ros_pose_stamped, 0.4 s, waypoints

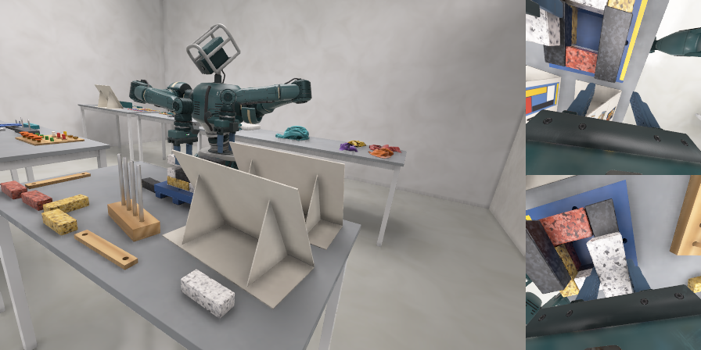R 475 69 165, 2 0 -100, 97 -26 2, 45. L 366 202 211, 1 0 -100, -97 25 -1, 63. Base. Camera 1350 619 432, -93 -23 -29, -27 96 8
right_pose: {position: {x: 0.4752, y: 0.0691, z: 0.1649}, orientation: {x: 0.794, y: 0.608, z: 0.009, w: 0.005}}
right_gripper: {position: 0.0449}
left_pose: {position: {x: 0.3657, y: 0.2019, z: 0.2107}, orientation: {x: -0.613, y: 0.790, z: -0.003, w: 0.005}}
left_gripper: {position: 0.0629}
base: {forward: 0.0000, left: 0.0000, turn_left: 0.000}

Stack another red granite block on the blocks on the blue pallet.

right_pose: {position: {x: 0.4755, y: 0.0674, z: 0.1549}, orientation: {x: 0.790, y: 0.614, z: 0.003, w: -0.002}}
right_gripper: {position: 0.0351}
left_pose: {position: {x: 0.3655, y: 0.2019, z: 0.2108}, orientation: {x: -0.613, y: 0.790, z: -0.003, w: 0.005}}
